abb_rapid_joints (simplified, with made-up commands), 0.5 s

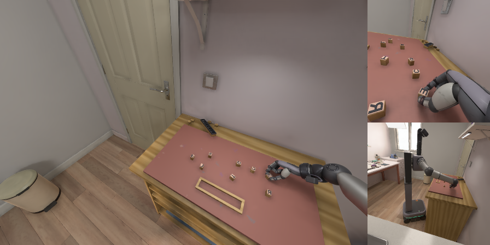R joints 122 93 41 83 -39 -56 -36, 424 -388 887, -13 53 -84, 97 24 0, 5, tips 13 26 104, 14 51 105, 5 37 54, -8 35 49. Torso joints 759. Base. Head 0 40. Camera 135 -3 1442, 77 0 -64, 0 -100 0
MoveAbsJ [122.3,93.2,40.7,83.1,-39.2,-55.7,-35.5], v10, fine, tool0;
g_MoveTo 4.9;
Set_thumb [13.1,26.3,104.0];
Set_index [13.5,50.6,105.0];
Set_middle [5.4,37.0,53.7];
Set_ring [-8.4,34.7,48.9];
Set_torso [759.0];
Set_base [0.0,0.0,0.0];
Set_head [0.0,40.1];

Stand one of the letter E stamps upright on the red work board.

MoveAbsJ [122.2,93.2,40.7,83.1,-39.3,-55.6,-35.5], v10, fine, tool0;
g_MoveTo 11.6;
Set_thumb [12.7,21.2,104.1];
Set_index [13.4,55.8,104.7];
Set_middle [5.4,37.0,53.6];
Set_ring [-8.4,34.8,48.8];
Set_base [-0.1,0.0,0.0];
Set_head [0.1,40.1];
